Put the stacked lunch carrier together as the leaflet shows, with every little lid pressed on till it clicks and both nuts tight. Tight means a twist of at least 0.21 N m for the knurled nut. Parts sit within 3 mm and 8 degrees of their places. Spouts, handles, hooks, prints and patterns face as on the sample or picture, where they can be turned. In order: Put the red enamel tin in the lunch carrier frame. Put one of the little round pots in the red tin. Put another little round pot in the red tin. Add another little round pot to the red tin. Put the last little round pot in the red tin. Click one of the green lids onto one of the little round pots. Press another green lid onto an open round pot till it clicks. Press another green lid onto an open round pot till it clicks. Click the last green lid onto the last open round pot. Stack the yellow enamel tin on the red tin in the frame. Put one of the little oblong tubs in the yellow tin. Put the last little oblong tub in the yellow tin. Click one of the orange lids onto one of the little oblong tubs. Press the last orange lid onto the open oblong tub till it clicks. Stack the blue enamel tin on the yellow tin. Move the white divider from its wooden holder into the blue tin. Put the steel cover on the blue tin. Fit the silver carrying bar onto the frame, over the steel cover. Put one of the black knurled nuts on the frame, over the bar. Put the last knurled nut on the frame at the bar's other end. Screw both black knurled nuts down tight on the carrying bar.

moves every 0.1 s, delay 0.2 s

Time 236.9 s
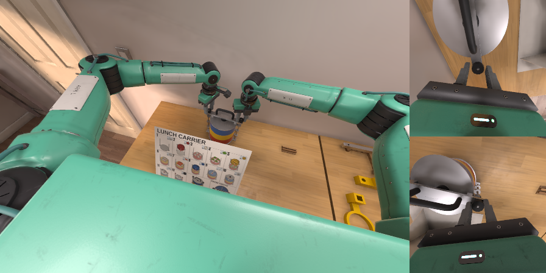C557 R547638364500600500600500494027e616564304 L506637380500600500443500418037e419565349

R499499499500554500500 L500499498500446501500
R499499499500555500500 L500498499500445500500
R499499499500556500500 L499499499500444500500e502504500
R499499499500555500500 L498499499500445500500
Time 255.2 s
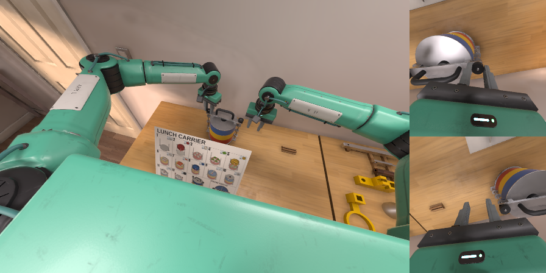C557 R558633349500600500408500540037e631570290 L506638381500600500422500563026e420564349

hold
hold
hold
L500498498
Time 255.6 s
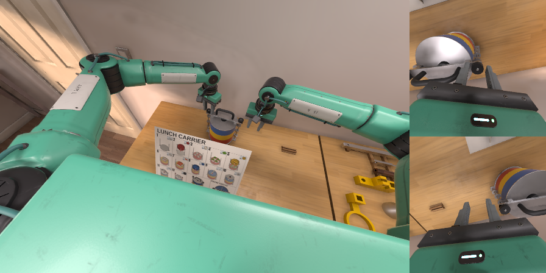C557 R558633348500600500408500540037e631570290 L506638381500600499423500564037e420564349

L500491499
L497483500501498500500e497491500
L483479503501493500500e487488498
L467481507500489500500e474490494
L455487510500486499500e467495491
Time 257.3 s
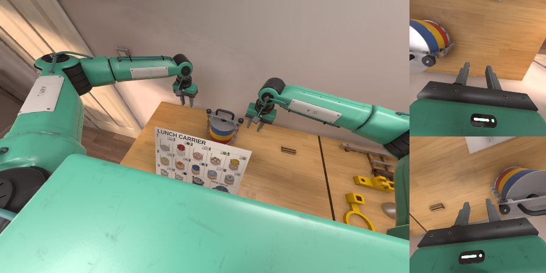C557 R559633349500600500408500540037e631570290 L477633388500600500406500535037e397560342

hold
hold
hold
hold
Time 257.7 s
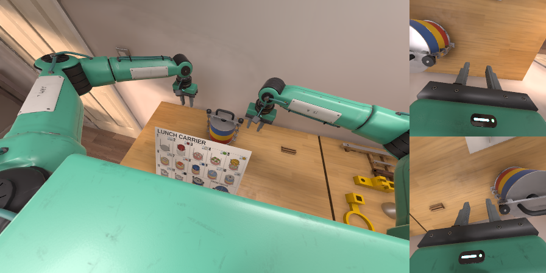C557 R559633349500600500408500540037e631570290 L477633388500600500406500535037e397560342

hold
hold
hold
hold
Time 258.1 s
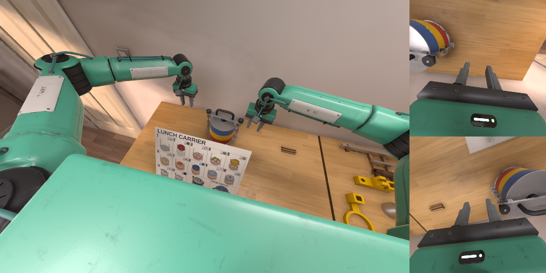C557 R559633349500600500408500540037e631570290 L477633388500600500406500535037e397560342

done
